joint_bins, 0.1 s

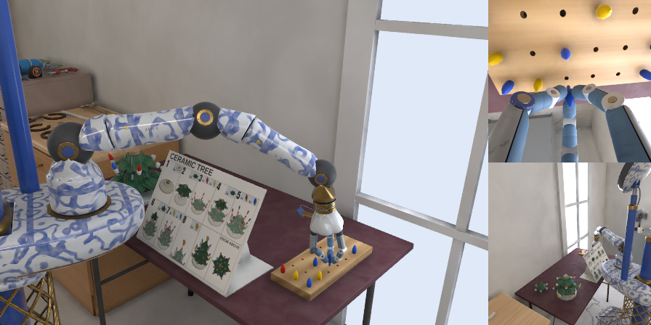R joints 13 76 -28 48 34 53 -28, 672 -270 812, 14 -7 -99, 98 -16 15, 9, tips 0 -12 146, 10 6 147, -12 6 146. Torso joints 571. Base. Camera 25 -1152 1514, 37 85 -37, 92 -40 1

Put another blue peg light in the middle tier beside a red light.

127 127 128 128 128 129 129 0 128 128 128 128 128 128 128 128 128 128 128 128 128
